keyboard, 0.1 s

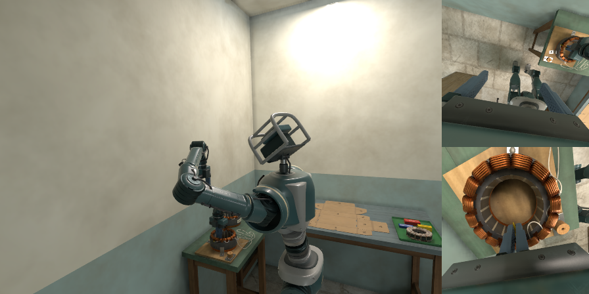R -44 705 1388, 0 100 1, 79 1 -62, 5. L -106 324 1049, 0 100 0, 49 0 87, 110. Base. Camera 791, -1 11 99, 100 5 0

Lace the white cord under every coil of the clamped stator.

R> d8 r1 w9 x5
